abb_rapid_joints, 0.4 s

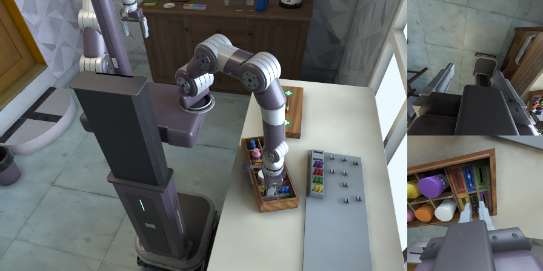R joints 117 37 40 93 0 10 -49, -91 -490 75, 0 0 -100, -93 -38 0, 20. L joints 7 34 -6 97 0 55 -7, 492 244 338, 0 0 -100, 0 -100 0, 94. Torso joints 810. Base. Camera -760 -489 1045, 66 23 -72, 26 -96 -7
T_ROB_R: MoveAbsJ [116.7,37.1,40.5,92.8,0.0,9.8,-48.8], vmax, fine, tool0;
T_ROB_R: g_MoveTo 19.5;
T_ROB_L: MoveAbsJ [7.4,33.9,-5.7,96.9,0.0,55.0,-7.4], vmax, fine, tool0;
T_ROB_L: g_MoveTo 94.0;
Set_torso [809.9];
Set_base [0.0,0.0,0.0];

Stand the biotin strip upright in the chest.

T_ROB_R: MoveAbsJ [116.7,35.1,40.1,94.2,0.0,10.9,-48.8], vmax, fine, tool0;
T_ROB_R: g_MoveTo 19.4;
Set_base [-0.2,-0.1,0.0];
